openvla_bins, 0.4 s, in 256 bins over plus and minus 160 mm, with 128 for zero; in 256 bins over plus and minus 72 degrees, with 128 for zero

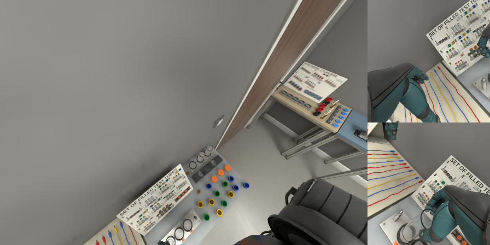R -82 656 625, 0 56 83, -84 -45 31, 43, tips 15 17 124, 24 74 126, 7 75 125, -10 43 56. L -247 748 477, 0 56 83, 59 67 -46, 96, tips 15 12 123, 21 -106 124, 4 -106 125, -13 -107 122. Base. Camera 1057, 0 -56 -83

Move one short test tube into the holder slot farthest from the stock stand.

127 134 135 128 128 128 74 128 128 128 128 128 128 128 128 128 128 128 128 128 128 128 128 128 128 255 128 128 128 128 128 128 128 128 128 128 128 128 128 128 128
